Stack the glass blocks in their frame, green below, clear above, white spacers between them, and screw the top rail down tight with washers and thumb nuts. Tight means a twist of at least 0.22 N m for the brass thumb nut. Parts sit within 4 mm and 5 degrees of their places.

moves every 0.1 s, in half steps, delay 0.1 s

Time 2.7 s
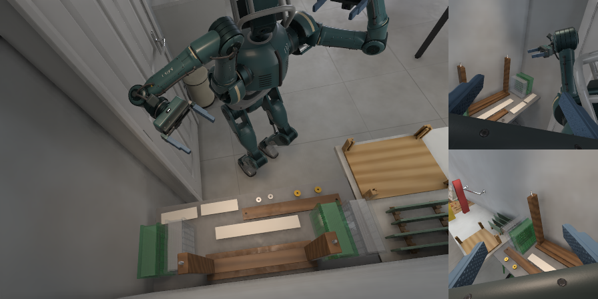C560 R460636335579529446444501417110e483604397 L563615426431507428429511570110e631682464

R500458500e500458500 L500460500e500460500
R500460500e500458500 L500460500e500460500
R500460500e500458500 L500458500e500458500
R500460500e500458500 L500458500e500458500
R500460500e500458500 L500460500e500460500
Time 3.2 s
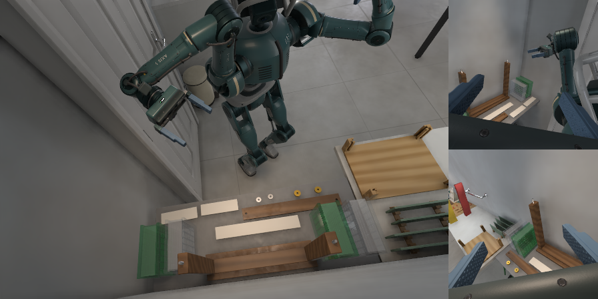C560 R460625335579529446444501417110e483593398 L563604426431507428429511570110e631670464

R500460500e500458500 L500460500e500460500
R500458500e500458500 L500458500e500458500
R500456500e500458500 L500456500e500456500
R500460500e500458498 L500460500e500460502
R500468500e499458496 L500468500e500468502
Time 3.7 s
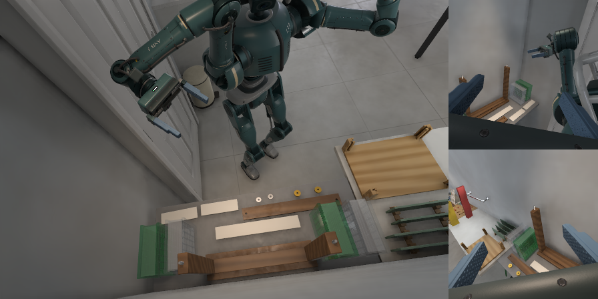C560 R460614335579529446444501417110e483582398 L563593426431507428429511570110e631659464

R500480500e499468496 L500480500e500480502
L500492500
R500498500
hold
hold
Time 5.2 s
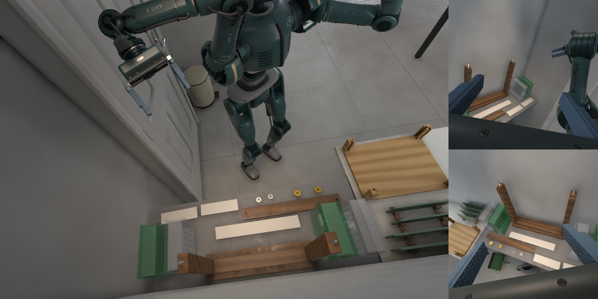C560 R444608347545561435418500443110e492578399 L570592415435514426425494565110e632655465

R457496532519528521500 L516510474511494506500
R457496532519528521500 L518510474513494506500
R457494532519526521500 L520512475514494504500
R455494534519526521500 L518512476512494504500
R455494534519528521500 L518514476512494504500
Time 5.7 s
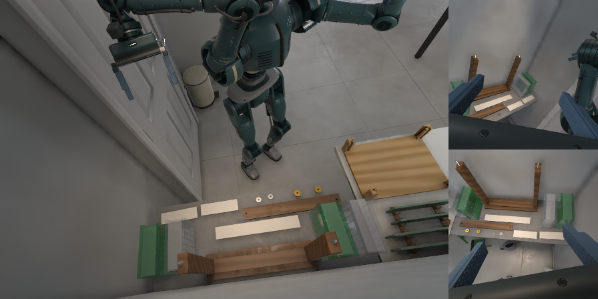C560 R433607355516578440407491464110e497580397 L575595408438520424422484560110e632654465

R457494534519528521500 L520516477512492504500
R463492535519528521500 L520518477514492504500
R467490536519528521500 L518520476514494504500
R471488534519528521500 L517518478512494504500
R477488533519528521500 L519520479512492504500
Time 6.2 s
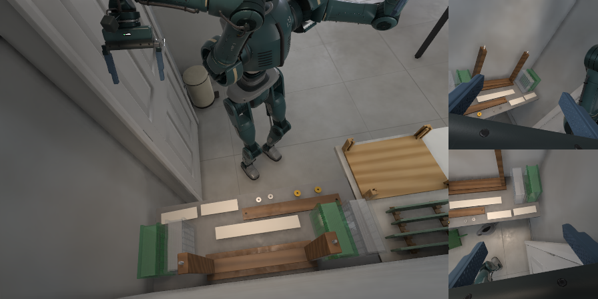C560 R422604365486588454404477486110e500584392 L580599402441526423419474553110e632654466

R483486534517526521500 L519520479512492504500
R489484533517526521500 L519522479512492502500
R495482534517528521500 L519524481514492502500e499506496
R502482531517528521500 L519524483512492502500e498504498
R506480531519528523500 L519526483512492504500
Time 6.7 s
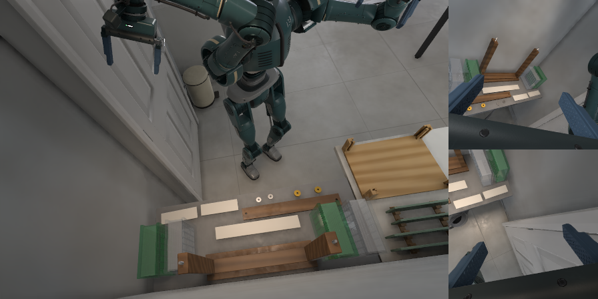C560 R419600374460588475409460505110e505590385 L585605397446533423417467544110e632655466

R512478532519528523500 L521526483512492502500
R520476531517528523500 L520526485514494502500
R524474530517528523500 L520526485512492502500
R528474528517528523500 L520528487512492502500
R536472530515528520500 L518528486512492502500
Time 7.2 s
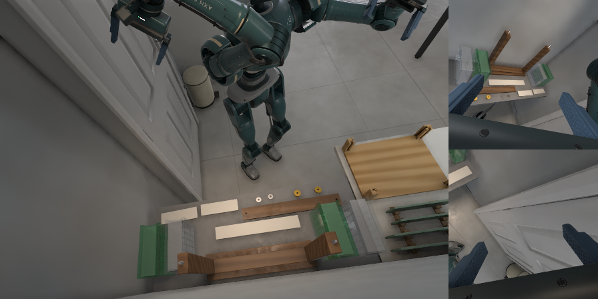C560 R424594382439579502423440519110e512600378 L590612392451540423415461534110e632656467

R542470530515528520500 L520526489512492502500
R546468529517528523500 L520530489512492502500
R549468527517528523500 L522530491512492500500
R553468526515528522500 L522532491512492500500
R555468526515528522500 L519532493512492500500
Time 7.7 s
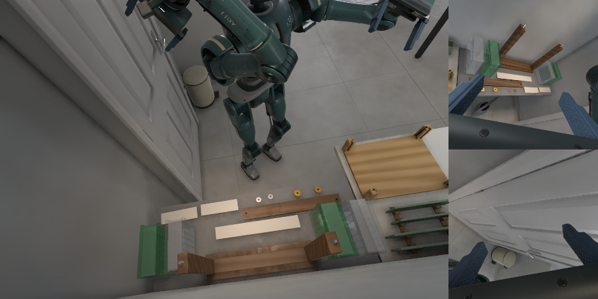C560 R436586390428563529443422526110e517612372 L596619390456548425413456523110e633657469

R555468526515528522500 L519532493512492502500
R555468526515528522500 L521530495512492502500
R557474524515528522500 L521532495512492500500
R561478523515528522500 L521532497512490500500
R566482520515528524500 L521534497512490500500
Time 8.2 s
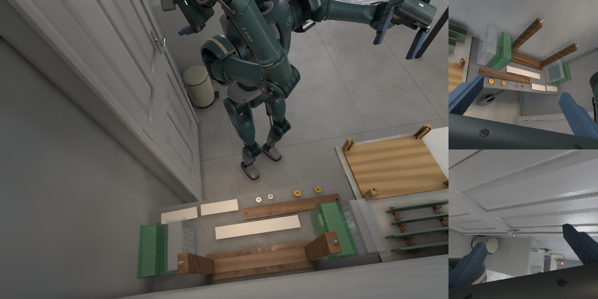C560 R451578396427542555468409526110e519623368 L601628388461556427412454512110e633658471

R568486518515528524500e493554477 L521534497512492500500
R573494515515530524500 L520534499512492500500
R569498512513528522500 L518530501512492500500
R543500508506516513500 L512520500
R516500504501506504500
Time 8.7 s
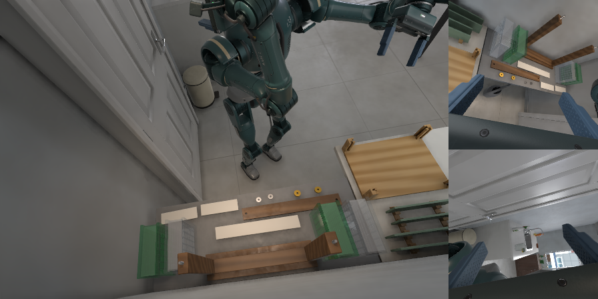C560 R469576400437519575494402520110e519637363 L606636387466564431412453500110e634659473

hold
hold
hold
hold
R532504503505512509500 L508514501506496501500
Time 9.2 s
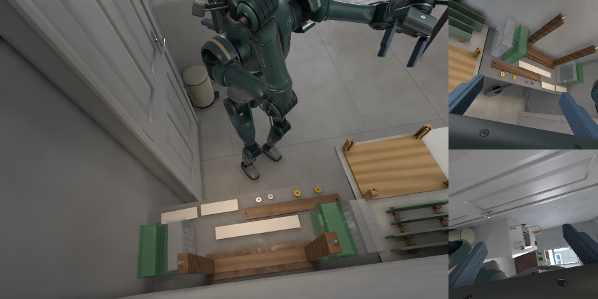C560 R470576400438519576495402520110e518639362 L607637387466564431412453500110e634659473

R566510506509524520500 L516528502510492499500
R587518502510528526500 L522536503512492500500
R591522501510528526500 L521536505512492500497
R591528501510528526500 L521534507512492500500
R593534499508530525500 L521534507512492498497
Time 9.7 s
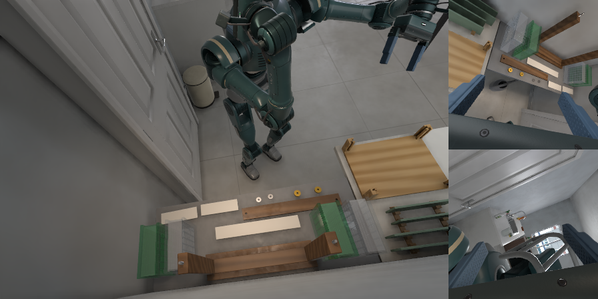C560 R489580401453502588517402511110e517651360 L611644388471570435412454490107e634660475

R598542494508530525500 L521536507512492498500
R600548490508528525500 L519536507512492500500
R602552491506528525500 L519536511512490500500
R600556490506528525500 L520534513512490498496
R601560488506528525500 L520536513512492498500
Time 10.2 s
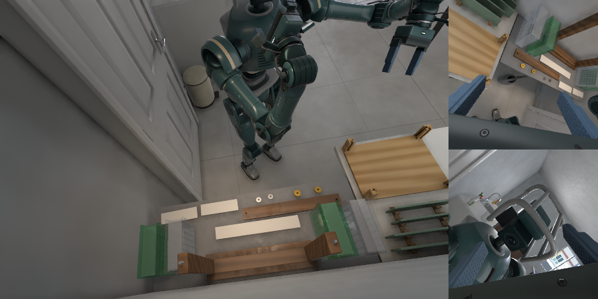C560 R515592399478487597541409497110e512670361 L616653391476577441413456478101e634662478

R597564488506528525500 L519536511512492500500
R594570489504528527500 L520536513512492498500
R588574491502528525500 L520534515510492497496
R584580492502528525500 L518534517510492497500
R579584495502528525500 L518534517512492498500
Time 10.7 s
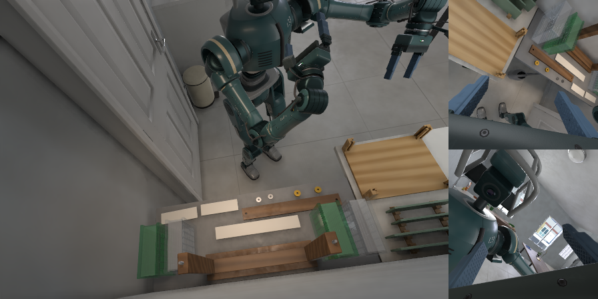C560 R540611397506480598558421480110e505685363 L622663394482583448414460467096e635663482

R575590497501528524500 L520534517512492498500
R569594496499526522500 L519534519512492500496
R563600499499526522500 L517534521512492498500
R555604500497526522500 L517534521512492498500
R548608503495526520500 L517534523512492498500
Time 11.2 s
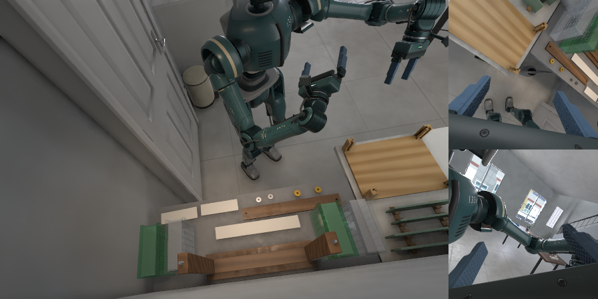C560 R558637396533484593567435465110e496698368 L627672399487589457417466456092e635664485

R542608502495524520500 L517534523512492498500
R536612505495522520500 L515532524512494498500
R529614506495522518500 L514532526512494498500
R523612507493522517500 L514532526512492498500
R519616507491522519500 L516532527512492498500
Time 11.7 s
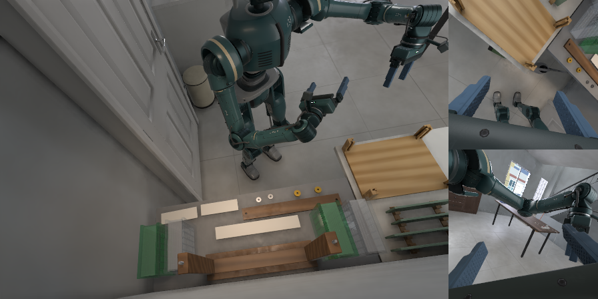C560 R567667398554496584569444453110e483710376 L631681405491594466419473447092e635666489

R512616504489524519500 L516530527512494498500
R505618505487524520500 L514532528512494498500
R497618504485524520500 L514530530512492498500
R491618505483524520500 L513530532513492496500
R484616502483526520500 L514530530513494496500
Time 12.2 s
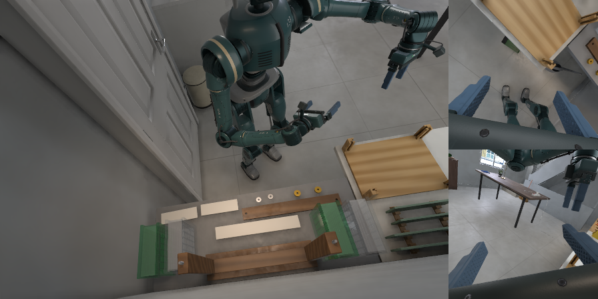C560 R569698400570515570567451445110e467716384 L635689413495597476423481439092e635666494

R476614501481526521500e432510539 L514530530512494498500
R467612501479526521500e431504541 L513528532512494498500
R462606500477526521500e431500541 L512528532512494498500
R454600499477524521500e431494541 L512528532512494498500
R450598497475524521500e433492543 L513530532512492498500
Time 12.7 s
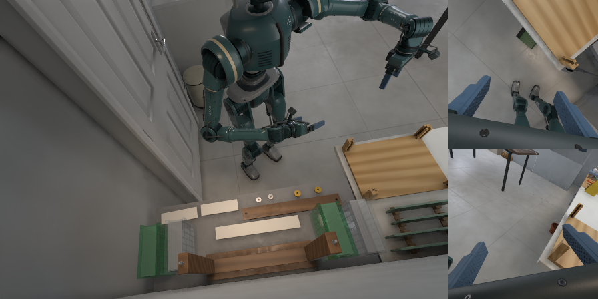C560 R560727401578541547563451439110e449718394 L638697421498599487426490433092e634667499

R446594496475524521500e437490545 L513528532512492498500
R440592497475524521500e440490552 L513530532513494496500
R440588495475522519500e447488559 L512528530513494496500
R440586495475522519500 L512528530512494498500
R448572496479520517500 L510524526510494497500
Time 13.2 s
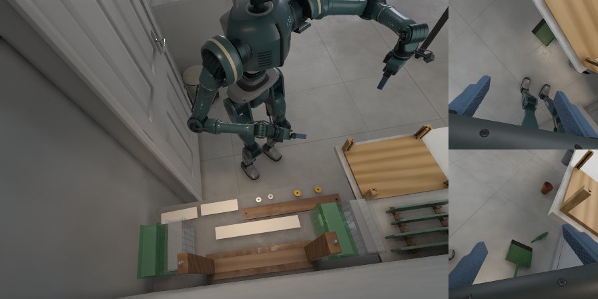C560 R545751400576562519559447439110e433715407 L641704430501600499430500428092e634667503

R458556498482516514500 L509520522507496497500
R476532497489508508500 L504510511504498499500
R492512499
hold
hold
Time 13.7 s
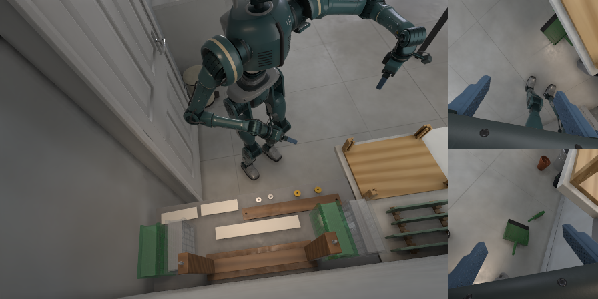C560 R538761400572569506558445439110e428714418 L643708433502600504432504426092e633668504

hold
Re508506525
Re515512549
R498502500e522512560
R498502500500502500500e526510560
Re520506543
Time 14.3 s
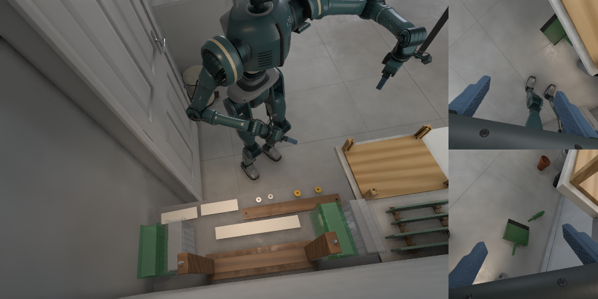C560 R538761400572569506558445439110e431716426 L643708433502600504432504426092e633668504

hold
hold
B500500499
B502497493
B506493482
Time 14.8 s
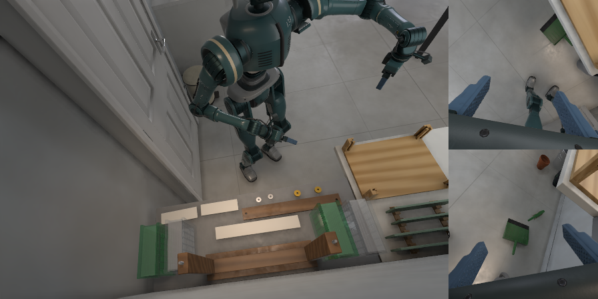C560 R538761400572569505557445439110e433716431 L643708433502600504432504427092e633668504

B511487469
B516482457
B519478447
B521475438
B523472431
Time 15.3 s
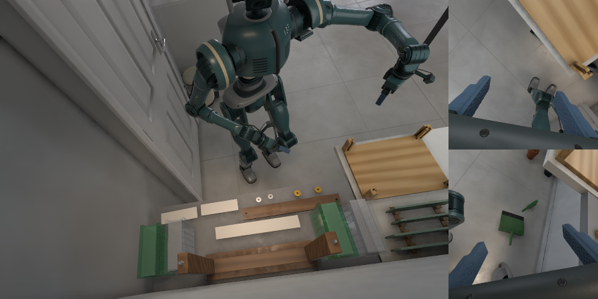C560 R527761387572569496549445432110e427716431 L636708407503600503424504436092e635668479

B526469425
B527467422
B527467421
B526467422
B525469425
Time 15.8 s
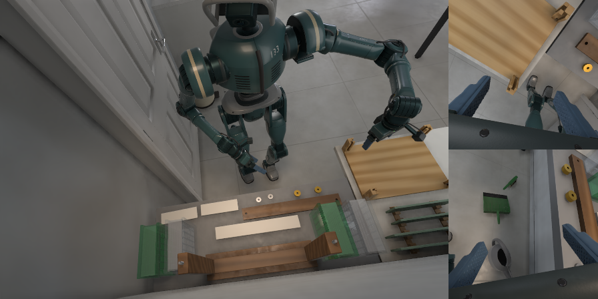C560 R499761364568569477529445421110e414716434 L609708354503600503409504459092e627668423

B524471429
B522474436
B519477445
B516482455
B512487467
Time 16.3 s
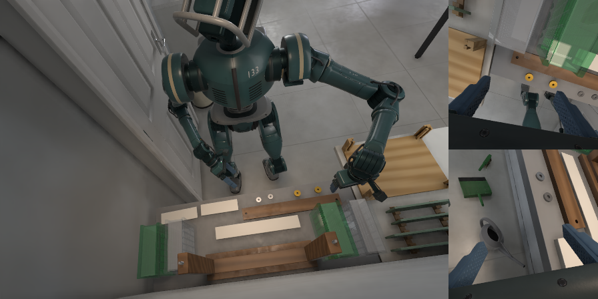C560 R468761350561569461509445417110e404716439 L572708313504600502402504482092e608668376

B507492480
B503496491
hold
hold
hold
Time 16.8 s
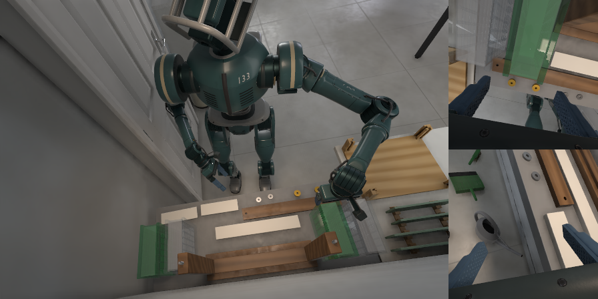C560 R459761348558569457503445416110e401716441 L561708304504600501401504489092e600668364

L500500500
hold
hold
E502500
E517501
E545503
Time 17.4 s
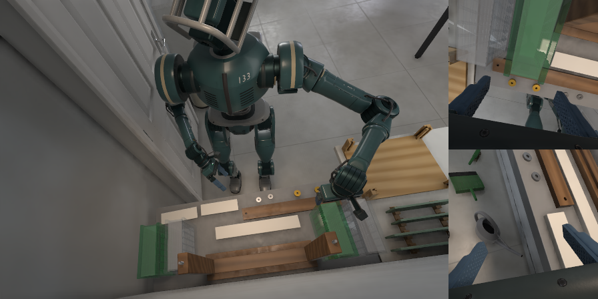C560 R460761348558569457503445416110e401716441 L561708304504600501401504489092e600668364

E579506
E610508
E630510
E635510
E625510
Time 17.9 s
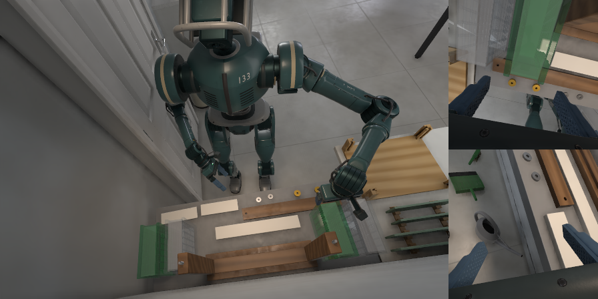C560 R460761348558569457503445416110e401716441 L561708304504600501401504489092e600668364

E601508
E566505
hold
hold
hold
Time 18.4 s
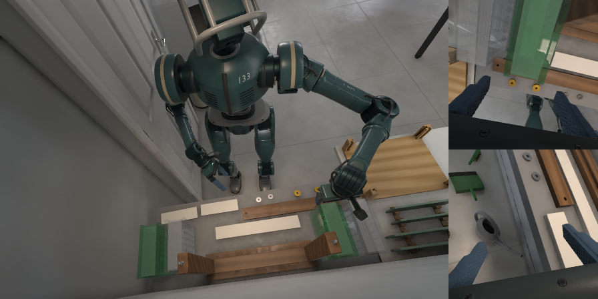C560 R460761348558569457503445416110e401716441 L561708304504600501401504489092e600668364

hold
hold
hold
L504520465497500501500
L507542430494500504500
L508554414494498504500
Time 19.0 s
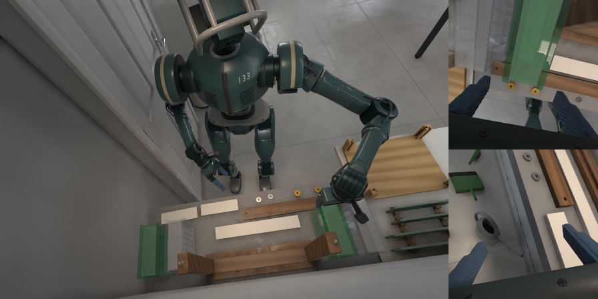C560 R460761348558569457503445416110e401716441 L561710300503600500401503489092e599668363

L509554418494498504500
L505554440495500502500
L503556463496500501500
L502556484
L502552494
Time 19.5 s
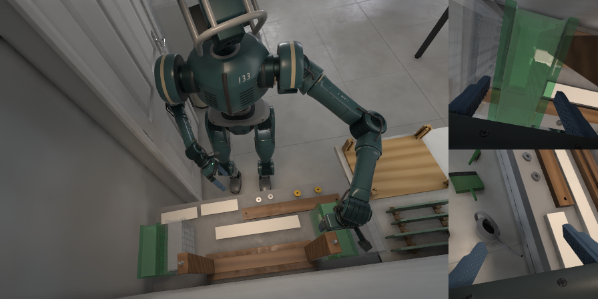C560 R460761348558569457503445416110e401716441 L563725284501600497401500488092e591674355

L501542498
L501534498
L501518498
L500506500
hold
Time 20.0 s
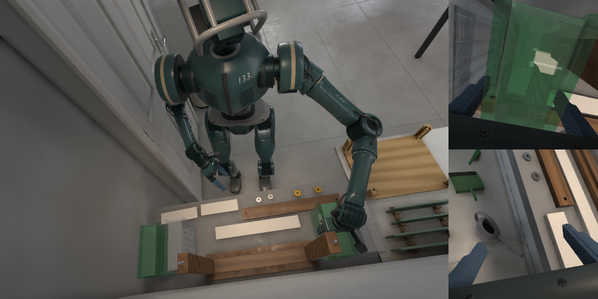C560 R460761348558569457503445416110e401716441 L563733283501600496401500488092e590677356

L500500500500500500474
L500500500
hold
hold
hold
hold
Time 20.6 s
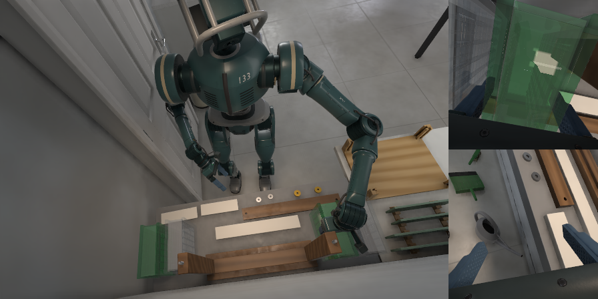C560 R460761348558569457503445416110e401716441 L563733283501600496401500488080e590677356

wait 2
L494466517500504500500
L489436536500510500500
L483420564498520499500
L473410584496528501500
L465428600499534502500
